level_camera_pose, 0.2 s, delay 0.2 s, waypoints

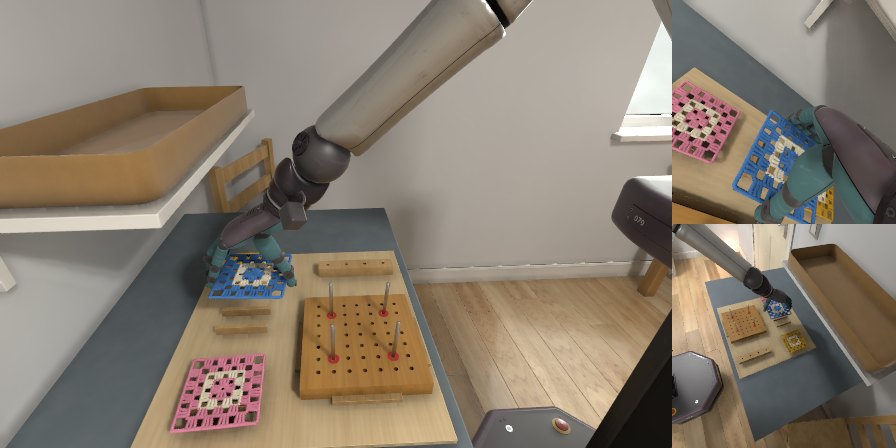R -141 340 428, -3 100 3, -100 -3 1, 96, tips 15 -17 120, 21 109 123, 4 106 126, -12 107 121, -28 101 104. Base. Camera 1263, -1 49 87, 100 1 0
R465585357497600503400497501096t500500500i500500500m500500500r500500500l500500500 B500500500

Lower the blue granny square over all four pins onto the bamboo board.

R482585352497600504400497500095t499504501i500494502m501497500r500499500l500501499
